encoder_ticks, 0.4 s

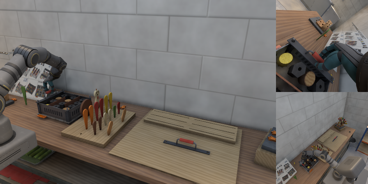R joints 0 51 18 68 25 57 -94, 554 197 120, 2 -2 -100, -1 100 -2, 23, tips 13 22 104, 18 57 105, 4 57 105. Torso joints 582. Base. Camera -408 -864 657, 84 39 -38, 42 -91 1
2052,2630,2256,2823,2337,2696,982,23,13,22,104,18,57,105,4,57,105,582,0,0,2048

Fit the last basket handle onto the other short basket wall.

2073,2521,2250,2860,2352,2723,1063,29,13,19,104,18,60,105,4,60,105,582,0,0,2048
